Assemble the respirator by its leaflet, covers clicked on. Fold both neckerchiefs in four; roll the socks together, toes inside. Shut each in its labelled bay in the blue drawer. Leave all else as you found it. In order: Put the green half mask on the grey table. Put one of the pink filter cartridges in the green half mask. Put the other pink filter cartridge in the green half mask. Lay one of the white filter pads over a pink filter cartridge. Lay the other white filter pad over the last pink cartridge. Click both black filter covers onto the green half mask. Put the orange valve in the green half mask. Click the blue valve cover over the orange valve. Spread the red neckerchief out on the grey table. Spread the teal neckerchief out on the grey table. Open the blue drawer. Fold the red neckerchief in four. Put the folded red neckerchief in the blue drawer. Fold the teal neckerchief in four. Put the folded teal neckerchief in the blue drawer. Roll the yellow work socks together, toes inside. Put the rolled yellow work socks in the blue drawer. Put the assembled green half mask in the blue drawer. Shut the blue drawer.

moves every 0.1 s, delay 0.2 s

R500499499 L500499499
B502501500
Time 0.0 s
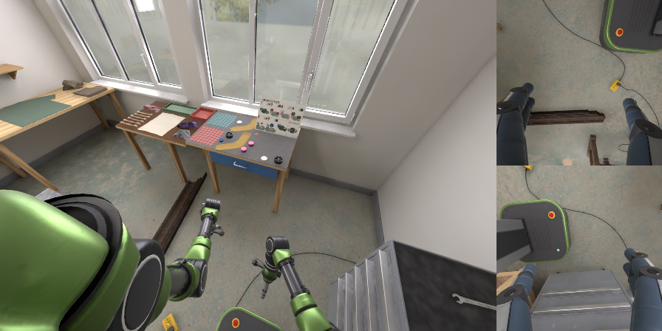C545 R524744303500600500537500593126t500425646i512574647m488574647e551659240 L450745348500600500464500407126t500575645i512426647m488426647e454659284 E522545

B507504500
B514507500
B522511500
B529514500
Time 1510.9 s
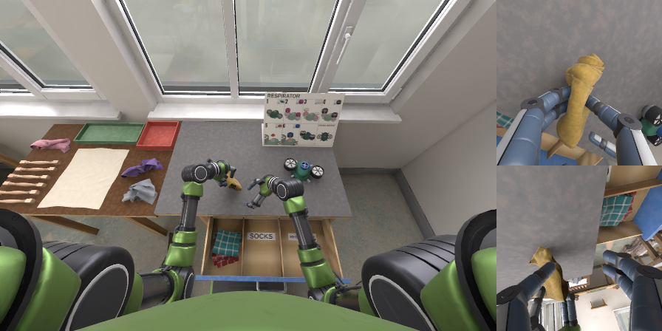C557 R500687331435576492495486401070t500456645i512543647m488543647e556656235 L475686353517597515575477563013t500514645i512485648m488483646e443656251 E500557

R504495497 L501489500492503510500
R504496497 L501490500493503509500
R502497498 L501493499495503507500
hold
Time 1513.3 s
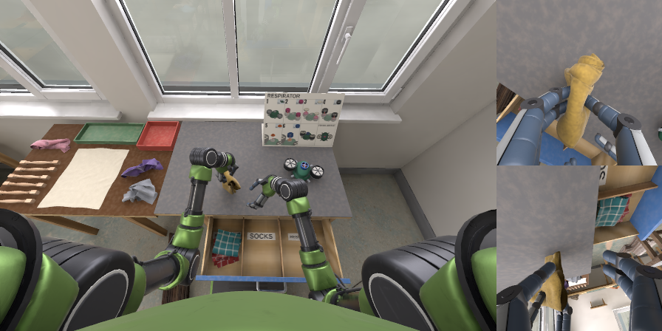C557 R502685330435576492496485401070t500456645i512543647m488543647e556656234 L475681353503600503580496560013t500514645i512485648m488483646e445655261 E500557

hold
hold
hold
hold
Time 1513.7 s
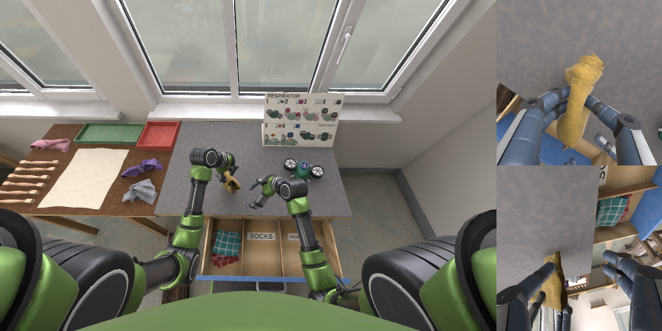C557 R502685330435576492496485401070t500456645i512543647m488543647e556656234 L475681353503600503580496560013t500514645i512485648m488483646e445655261 E500557

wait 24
R507496501500500498500 L500497499
R513492503500501496500 L500495499
R518489505500501495500 L500494498499500501500
R520488506500502494500 L500494497499501501500
R521489508501502494500 L501494497
R521490508501502493500 L501494497500502501500
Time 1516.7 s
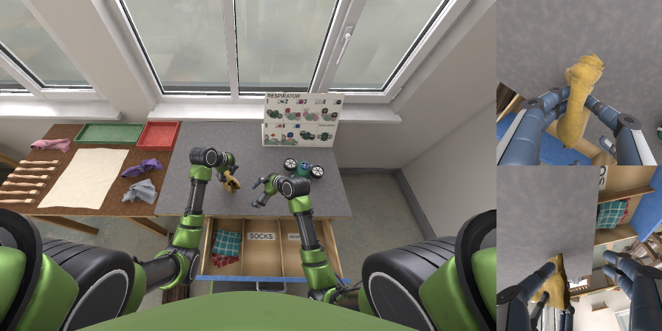C557 R506683331438578492494486401070t500456645i512543647m488543647e555656236 L475680353503600502580497561013t500514645i512485648m488483646e445655262 E500557

R522490509501502493500 L501495496
R523491510500503493500 L501495495500502501500
R523492510500503493500 L502496495499502501500
R524492511500503493500 L502496494499502500500
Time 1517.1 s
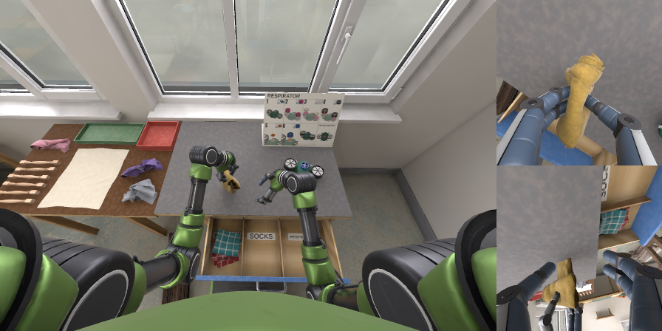C557 R515680335445583495490487401070t500456645i512543647m488543647e554656239 L475678352502600502581498559013t500514645i512485648m488483646e445655262 E500557

R524492512501503493500 L504496492499503500500
R525493512501503492500 L506496489500504501500
R525494513500503492500 L509497485500505501500
R527494515500504491500 L511497482500505501500
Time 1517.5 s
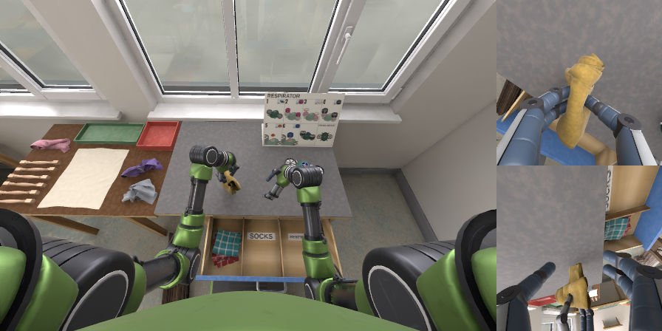C557 R522678339451587497486488402070t500456645i512543647m488543647e553656243 L476677350502600501582498557013t500514645i512485648m488483646e446655261 E500557

R529494518500505491500 L514497479499506500500
R531494519500505491500 L516497477499506500500
R531495520500505491500 L517498475499507501500
R531495521500505490500 L518498473500507501500
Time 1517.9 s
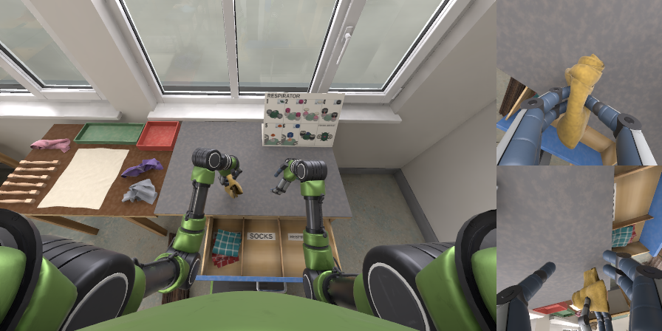C557 R532676344460591499480490403070t500456645i512543647m488543647e553656249 L480676344501600501586499552013t500514645i512485648m488483646e446656258 E500557

R531496522500506490500 L518498472500507500500
R531496522500506490500 L518499472500507500500
R529496521500506491500 L519499471499508500500
R528496521500506491500 L520500470499508500500
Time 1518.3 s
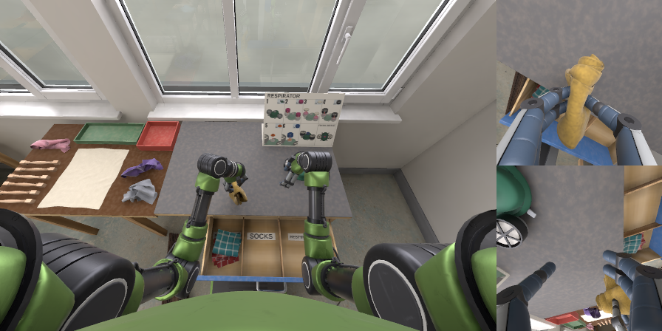C557 R543675352470595501473492404070t500456645i512543647m488543647e553656257 L486676336500600501589500545013t500514645i512485648m488483646e445656252 E500557

R525497520500506492500 L522500468500509500500
R523498519500506492500 L523501465500509500500
R521499517499505493500 L525502462500510500500
R519499516499505494500 L526503460500510500500
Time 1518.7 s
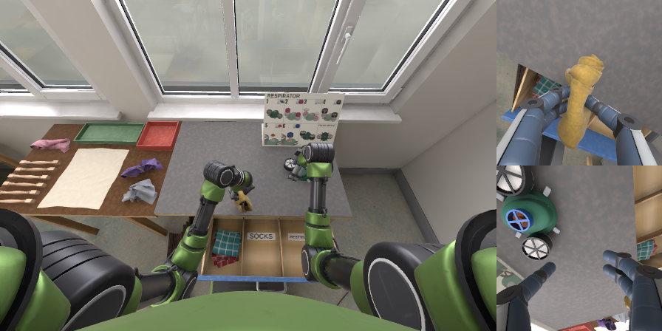C557 R552674359479598502466495406070t500456645i512543647m488543647e554655264 L493676325500600500593500536012t500514645i512485648m488483646e443657247 E500557

R518500516499505494500 L526504459500510499500
R518501516499506494500 L526504459499510499500
R517501516500506494500 L526504461499510499500
R516501516500505495500 L526505463499510500500
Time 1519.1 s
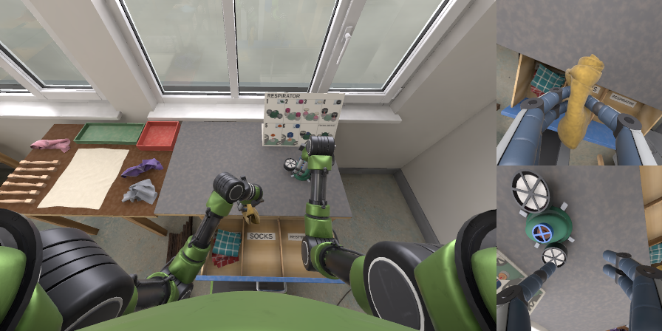C557 R559674365486599502460496409070t500456645i512543647m488543647e555653270 L502677312500600501597500525012t500514645i512485648m488483646e439656242 E500557

R515501515499505495500 L524506466500509500500
R514501514499505495500 L523507469500508500500
R513502513499505495500 L522511472500507500500
R511502512499504496500 L522515473499506499500
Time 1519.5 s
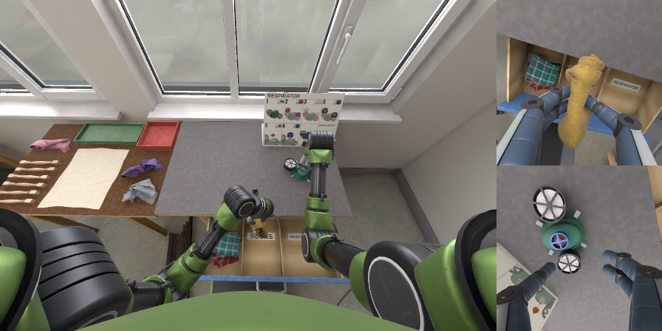C557 R565675371492600501454498411070t500456645i512543647m488543647e555652276 L511679300499600501599500515012t500514645i512485648m488483646e437656241 E500557

R509502510499504497500 L521520475499506499500
R508502508500503497500 L520523476500506499500
R506503505500502498500 L519526478500506500500
R504503503500502498500 L517528480500505500500
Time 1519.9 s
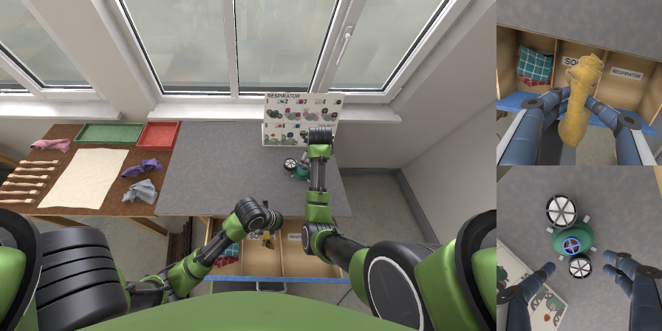C557 R569676375497600500449498414070t500456645i512543647m488543647e555650280 L519686291500600500600500507012t500514645i512485648m488483646e435656241 E500557

R502503502 L514529485500504499500
R501503501 L511528488500504499500
R501503501500501499500 L508528492
R501504500 L506527494
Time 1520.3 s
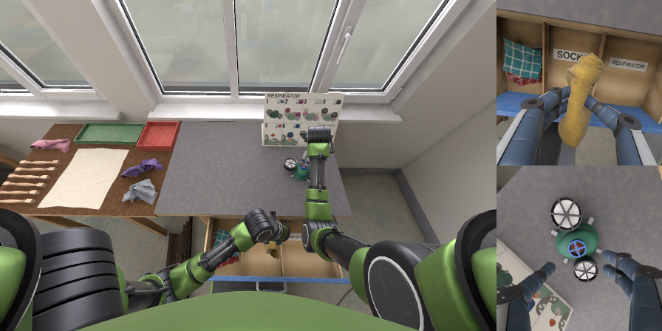C557 R571677376499600500447499415070t500456645i512543647m488543647e555650281 L524694285500600500600500502012t500514645i512485648m488483646e434656242 E500557

R501504500 L505528495500502500500
R501505500 L504528496
R500505500 L504528497500502500500
R500505500499501499500 L503529497
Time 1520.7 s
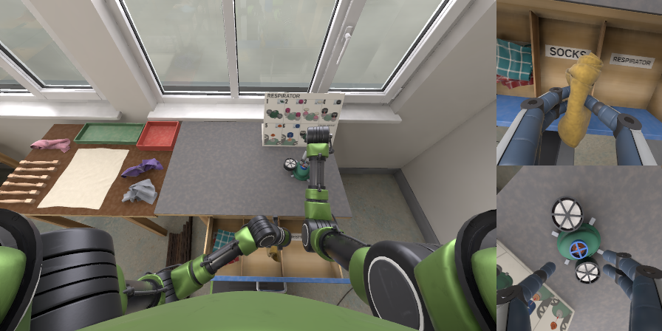C557 R571678377499600500447499415070t500456645i512543647m488543647e555650280 L526704284500600500600500500012t500514645i512485648m488483646e434656242 E500557

R500505499 L502529498
R500505499 L501528498
R500503499500500500500 L500520499
hold
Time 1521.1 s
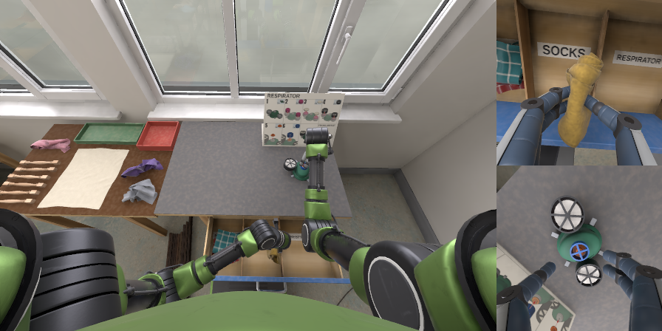C557 R571680377500600499446499416070t500456645i512543647m488543647e555650281 L527714283499600500600501499012t500514645i512485648m488483646e434656242 E500557

hold
R499500499
hold
hold
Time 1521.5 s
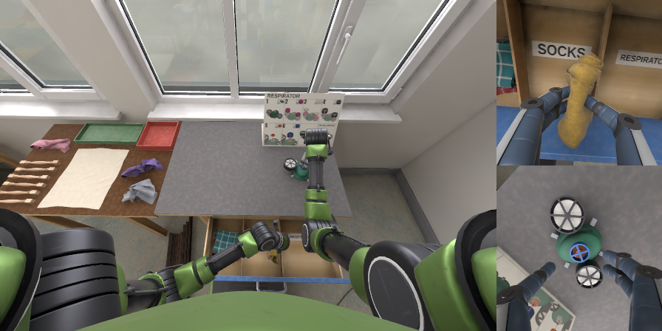C557 R571681377500600499446499416070t500456645i512543647m488543647e555650280 L528718283500600500600500499012t500514645i512485648m488483646e434656242 E500557

hold
hold
R499498499
hold
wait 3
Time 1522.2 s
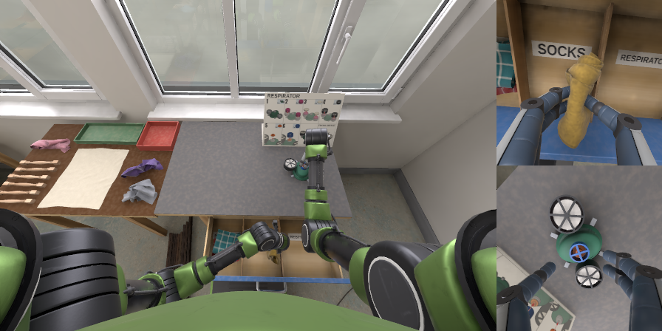C557 R571681377500600499446499416070t500456645i512543647m488543647e555650280 L528718283500600500600500499012t500514645i512485648m488483646e434656242 E500557

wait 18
L497503499500501499500
L494507499500501498500
L491510499
L490511499501500498500
L489511499501500498500
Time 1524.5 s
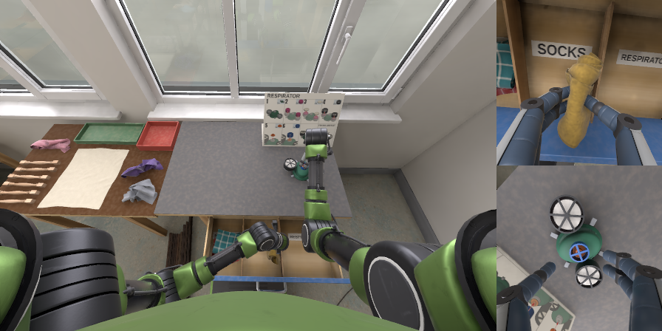C557 R571681377500600499446499416070t500456645i512543647m488543647e555650280 L527719283501600500600499498012t500514645i512485648m488483646e433656241 E500557

L489511500
L488511500500500498500
L486511500500500497500
L485511499500501497500
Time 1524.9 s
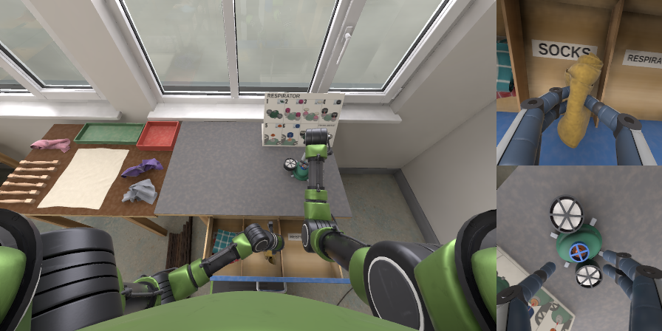C557 R571681377500600499446499416070t500456645i512543647m488543647e555650280 L523723283503600500600497498012t500514645i512485648m488483646e430655239 E500557

L484511500
L484511499500501498500
L484511499
L485510500
